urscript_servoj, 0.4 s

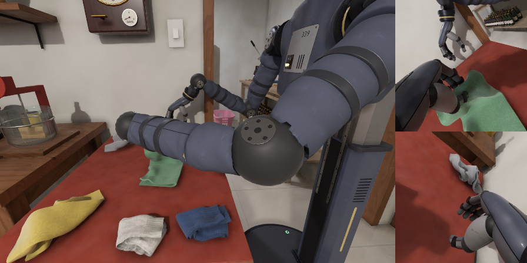R joints 9 26 -7 118 17 -87 22, 502 -277 893, 0 0 -100, 100 -9 0, 44, tips 15 17 125, 21 76 126, 4 76 126, -13 77 122, -28 78 109. L joints 52 21 -63 70 113 -60 -76, 528 -35 893, -6 -42 -91, 14 90 -42, 3, tips 17 -42 121, 21 -62 125, 4 -60 125, -13 -55 122, -27 -57 110. Torso joints 734. Base. Camera 417 548 1161, -1 -94 -35, -100 2 -3
servoj([0.1585, 0.4596, -0.1190, 2.0670, 0.2897, -1.5209, 0.3828]) # right
rq_move(139) # right
set_thumb([0.015, 0.017, 0.125]) # right
set_index([0.021, 0.076, 0.126]) # right
set_middle([0.004, 0.076, 0.126]) # right
set_ring([-0.013, 0.077, 0.122]) # right
set_little([-0.028, 0.078, 0.109]) # right
servoj([0.9150, 0.3720, -1.0979, 1.2242, 1.9639, -1.0536, -1.3201]) # left
rq_move(246) # left
set_thumb([0.017, -0.042, 0.121]) # left
set_index([0.021, -0.062, 0.125]) # left
set_middle([0.004, -0.060, 0.125]) # left
set_ring([-0.013, -0.055, 0.122]) # left
set_little([-0.027, -0.057, 0.110]) # left
set_torso([0.734])
set_base([0.000, 0.000, 0.0000])

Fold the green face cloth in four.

rq_move(138) # right
servoj([0.8753, 0.3807, -1.0525, 1.1776, 2.0151, -1.0907, -1.4116]) # left
rq_move(255) # left
set_thumb([0.017, -0.053, 0.117]) # left
set_index([0.020, -0.049, 0.121]) # left
set_middle([0.004, -0.055, 0.123]) # left
set_base([0.000, 0.000, -0.0001])
